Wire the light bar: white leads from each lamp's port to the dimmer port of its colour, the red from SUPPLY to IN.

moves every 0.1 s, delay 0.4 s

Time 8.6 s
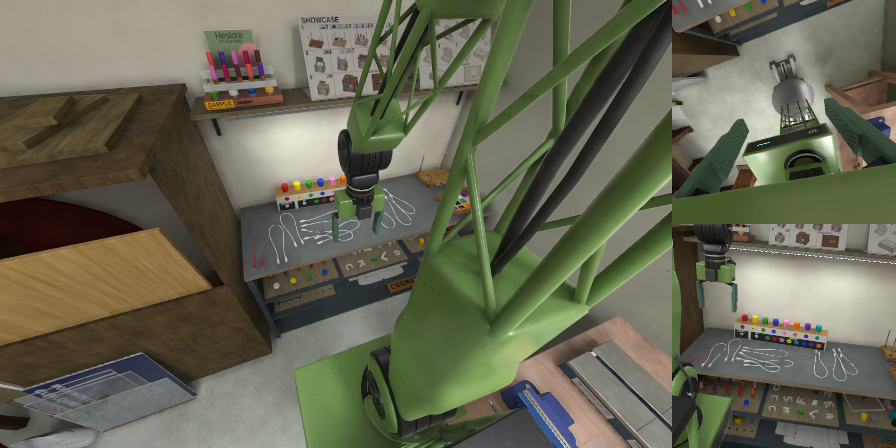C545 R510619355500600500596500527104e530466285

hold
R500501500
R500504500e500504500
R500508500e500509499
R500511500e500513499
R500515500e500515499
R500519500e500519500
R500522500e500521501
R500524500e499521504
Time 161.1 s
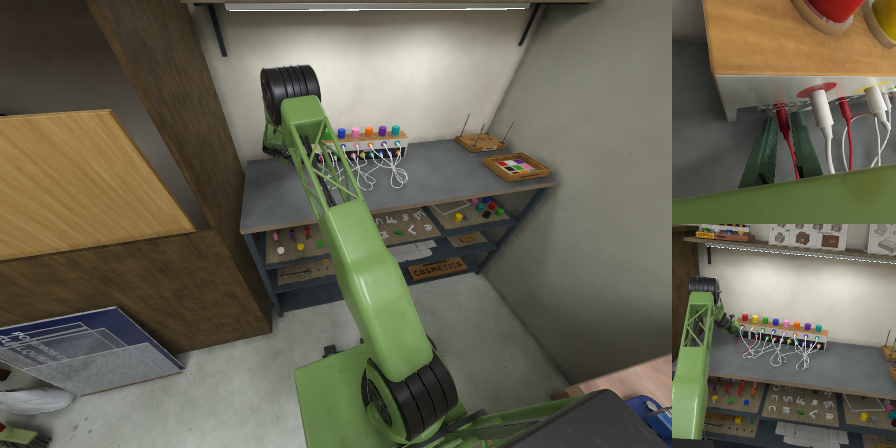C545 R449658525536570562584447512024e468544404

R487475483500498500500
R485470476500498501500
R484469472499498503500
R485470470497499505500
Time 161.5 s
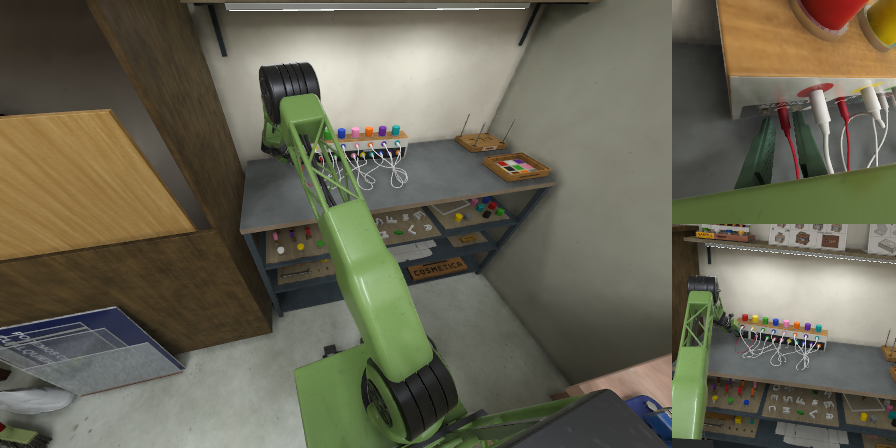C545 R446654523535570562583447514024e467541401

R486472469494501511500
R486472468492502518500
R487473466492503522500
R488474465492504522500
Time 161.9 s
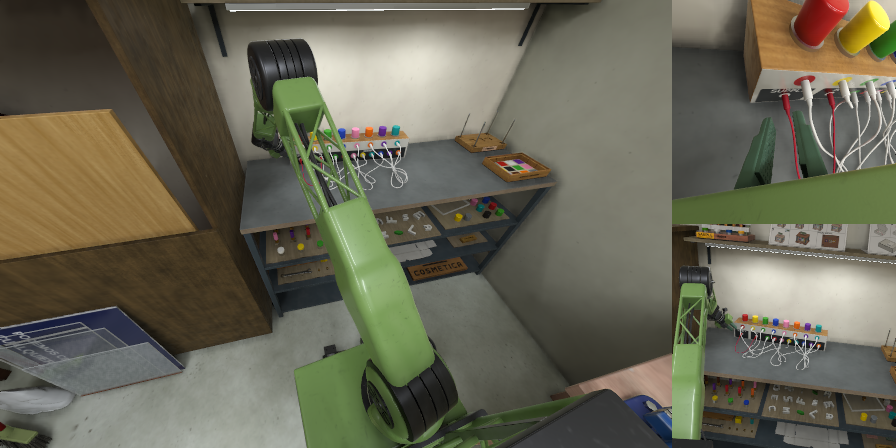C545 R440641512530572562585450517024e467528390

R489476464492504521500
R491477465494503519500
R494482472496502513500
R496488481
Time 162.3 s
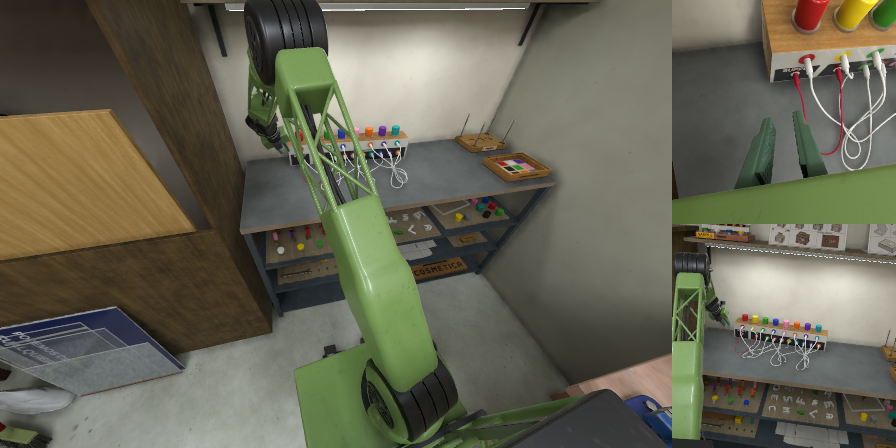C545 R434629497509585552596479517024e475513378

R497495491499500502500
hold
hold
hold
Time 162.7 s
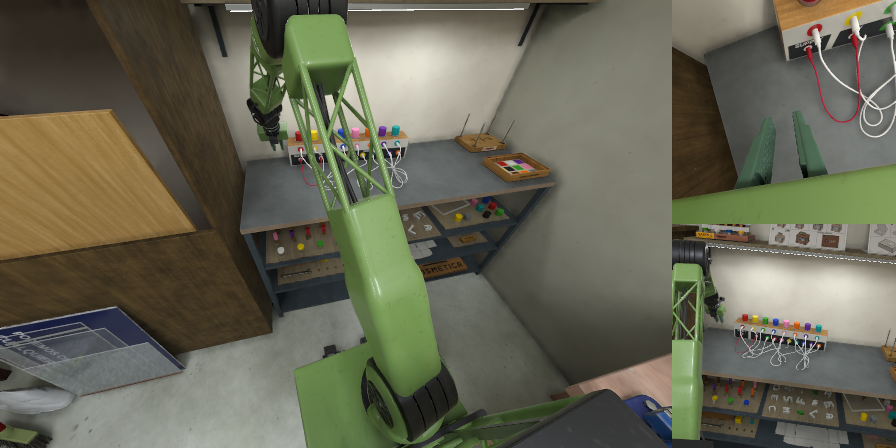C545 R431621484494588547599499514024e481503369

hold
hold
hold
hold
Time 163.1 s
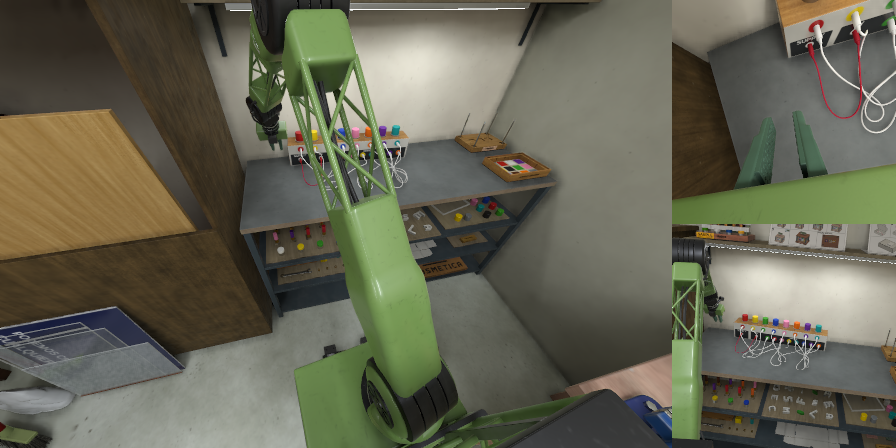C545 R431620483493588547599500514024e482503368

hold
hold
hold
hold
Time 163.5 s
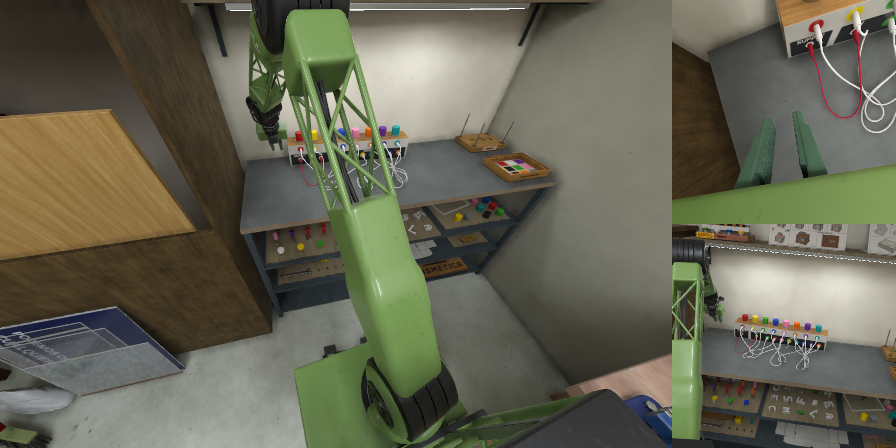C545 R431620483493588547599500514024e482503368

hold
hold
hold
hold
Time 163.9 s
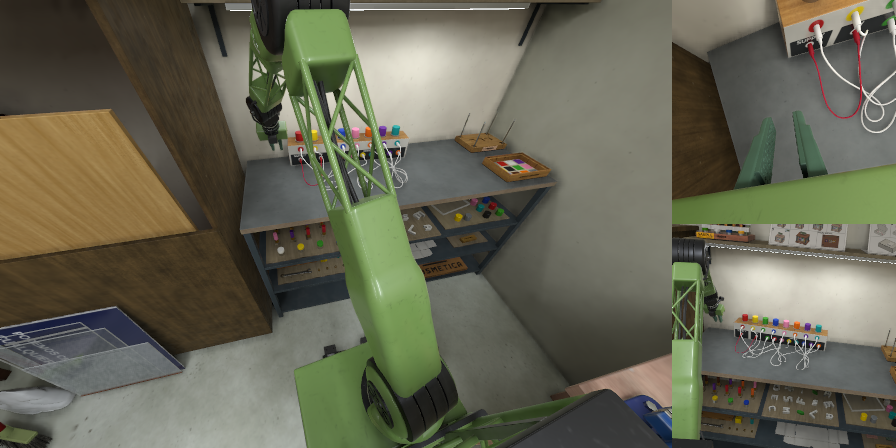C545 R431620483493588547599500514024e482503368

done
